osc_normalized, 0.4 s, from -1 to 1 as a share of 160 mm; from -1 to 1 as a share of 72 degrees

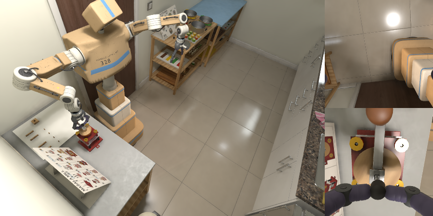R 270 -433 224, 2 1 -100, -8 100 1, 12, tips 0 -16 130, 0 13 130. L 385 414 403, 0 0 -100, 0 -100 0, 126, tips 0 75 146, 0 -74 147. Base. Camera 994 -655 1305, -32 52 -79, 77 63 10

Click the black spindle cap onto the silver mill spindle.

[0.002, -0.007, -0.005, 0.000, 0.000, 0.000, 1.00, 0.000, 0.000, 0.000, 0.000, 0.000, 0.000, -0.002, -0.006, 0.002, 0.000, 0.000, 0.000, -1.00, 0.000, 0.000, 0.000, 0.000, 0.000, 0.000, 0.000, 0.000, 0.000]
